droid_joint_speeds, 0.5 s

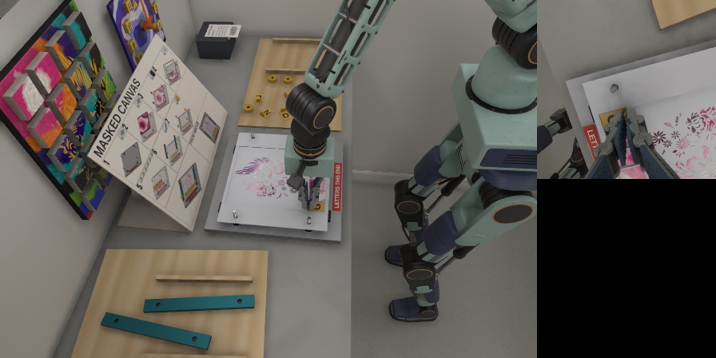R joints -16 39 16 108 -17 36 -46, 446 226 62, -1 0 -100, 100 -2 -1, 3. Torso joints 426. Base. Camera 435 742 799, 12 -61 -78, -99 -11 -6

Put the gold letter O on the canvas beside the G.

[0.00, -0.01, 0.00, 0.00, 0.00, 0.01, 0.00, 0.90, 0.000, 0.000, 0.000, 0.000]
